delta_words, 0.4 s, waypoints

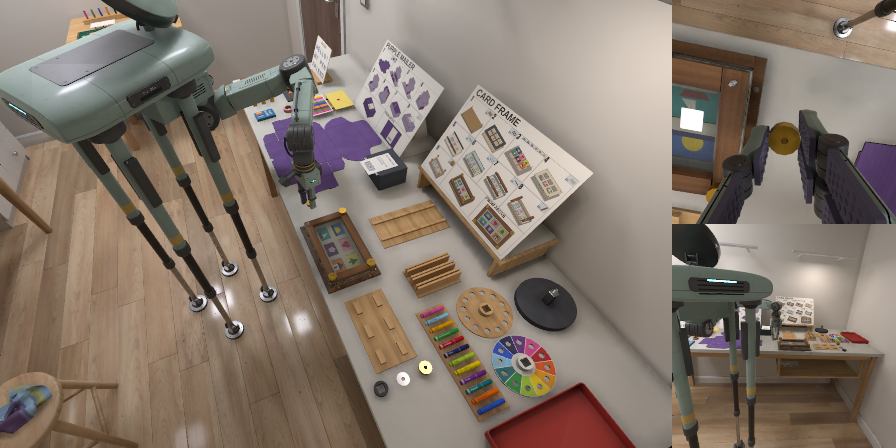R -119 835 785, 0 100 0, -54 0 84, 23. Base. Camera 920, -3 77 63, 100 4 0

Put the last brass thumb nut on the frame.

R up 1 near 19 ccw 9 close 6
